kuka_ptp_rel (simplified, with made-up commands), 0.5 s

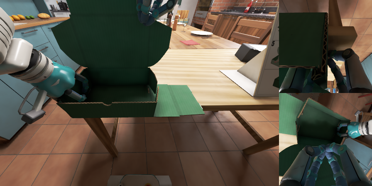R joints 67 25 -37 98 88 -99 9, 412 -15 996, -17 44 -88, 40 85 34, 0, tips 0 -6 123, 8 0 122, 0 7 124, -8 0 125. L joints 36 49 -56 132 31 -91 31, 382 196 803, 44 -4 -90, -63 70 -34, 14, tips 0 13 121, 14 0 122, 0 -14 121, -13 0 121. Torso joints 415. Base. Head 0 43. Camera 160 0 1012, 73 0 -68, 0 -100 0

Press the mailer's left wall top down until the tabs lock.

R: PTP_REL {A1 -9.71, A2 4.53, A3 2.11, A4 1.95, A5 1.36, A6 2.50, A7 10.60}
L: GRIP(0.0)
L: SET_middle({middle_x 0.0, middle_y 0.0, middle_z 0.9})
L: SET_ring({ring_x 0.0, ring_y -1.0, ring_z -0.3})
